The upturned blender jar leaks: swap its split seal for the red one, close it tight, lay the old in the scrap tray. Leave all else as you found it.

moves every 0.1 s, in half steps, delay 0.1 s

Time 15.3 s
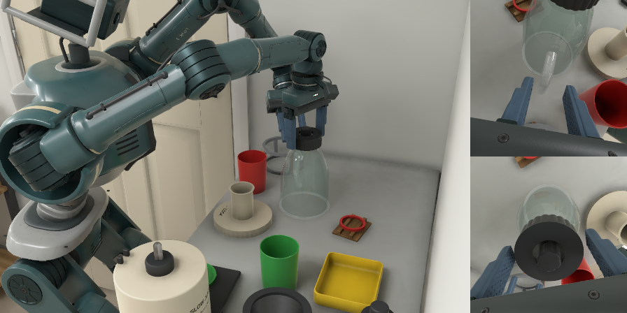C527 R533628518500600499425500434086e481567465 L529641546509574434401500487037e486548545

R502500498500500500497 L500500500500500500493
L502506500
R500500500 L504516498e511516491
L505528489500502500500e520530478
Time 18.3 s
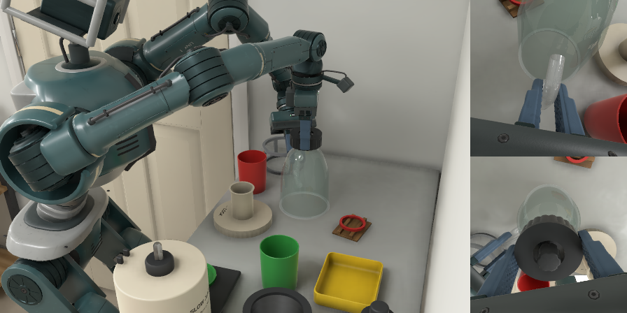C527 R533628518500600500493500400070e483570462 L531653539508574434401500488016e492557538

R500498498498392500500
R500498498498392502500
R500498498498390502500
R500498498498392500500e502506500
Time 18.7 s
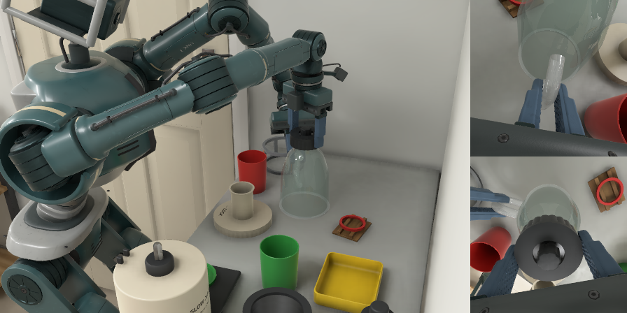C527 R533628518500600501569500427070e484573461 L531653539508574434401500488016e492558538

R500498498498392500500
R500498498498392500500
R500498498498392500500
R500498498498392500500
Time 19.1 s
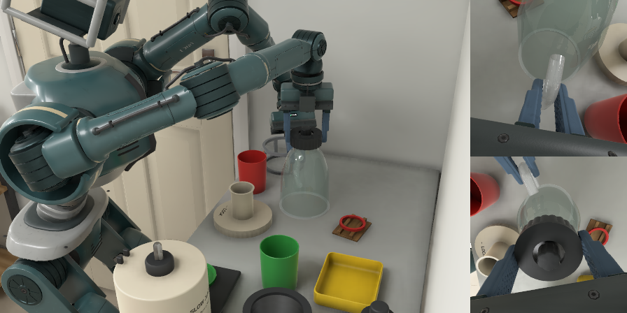C527 R533627518500600501600500502070e485575460 L531653539508574434401501488016e492558538

R502498498498392500500
R502498498498392500500
R500498498498392498500
R500498498498390498500
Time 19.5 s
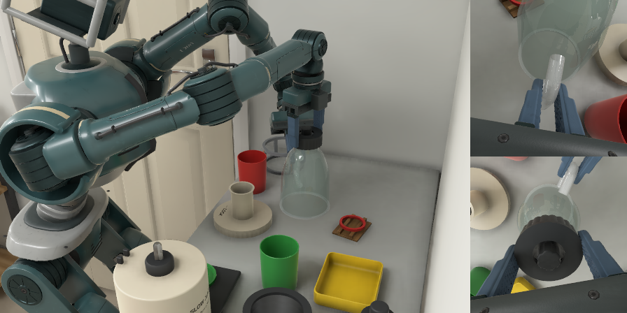C527 R533627518499600501566500575070e486578460 L531653539508574434401500488016e492558538

R502498500498392498500
R502498500498394498500
R500498500498396498500
R500498500500412498500
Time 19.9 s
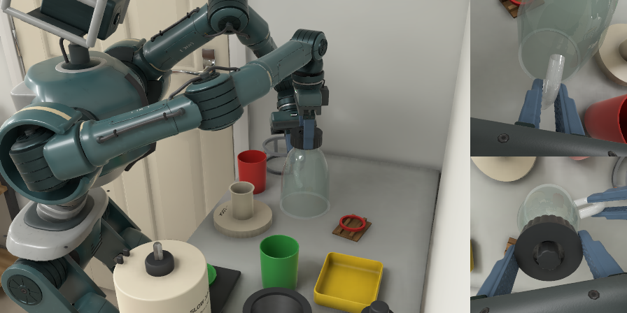C527 R533627518499600500489499599070e486580460 L531653539508574434401501488016e492558538

R500498500500436498514e500494500
R500498500500466498500
R500498500500490498500
hold
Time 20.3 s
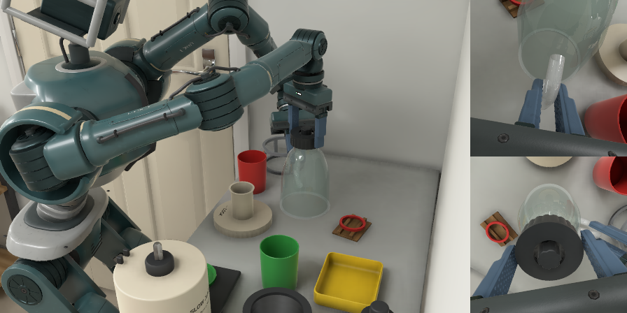C527 R533627518500600500443500582081e486580459 L531653539508574434401501488016e492557538

R500500502500500500500
hold
hold
hold
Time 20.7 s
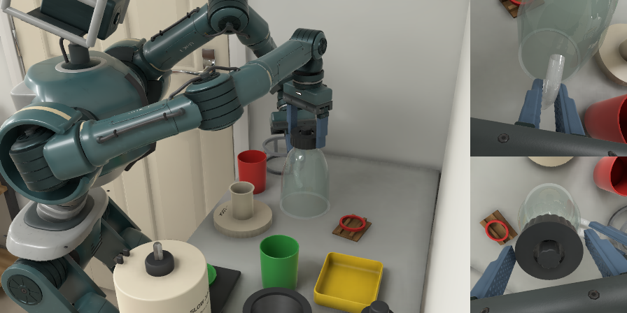C527 R533627518500600500442500582084e486579460 L531653539508574434401501488016e492558538

R500502500500526500500
R500502500500554500500
R500500500500580500500
R500500500500598500500
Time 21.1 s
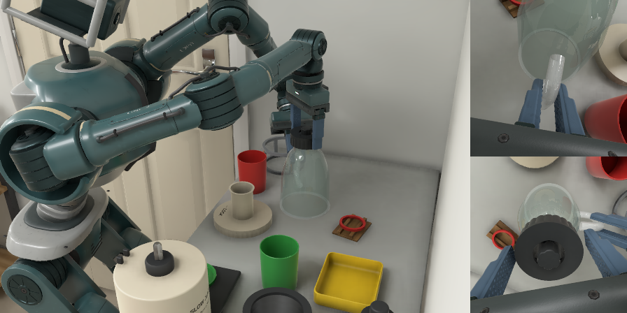C527 R533627518500600500468500595084e486579460 L531653539508574434401501488016e492558538

R500500500500606500500
R500500500500608500500
R500500500500608500500
R500498500500608498500
